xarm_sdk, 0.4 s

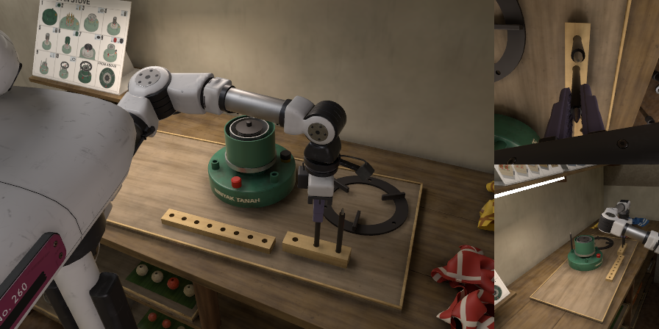R 525 -400 138, 0 1 -100, -100 -9 0, 11. Base. Camera -163 -446 779, 77 22 -60, 23 -97 -5
arm.set_servo_cartesian([525.0, -399.7, 138.2, 180.0, 0.5, -84.7])
arm.set_gripper_position(85)
base.move(0.0, 0.0, 0.0)

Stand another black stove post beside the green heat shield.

arm.set_servo_cartesian([547.4, -383.3, 189.0, 180.0, 0.5, -84.7])
arm.set_gripper_position(0)
base.move(-0.1, 0.1, 0.0)
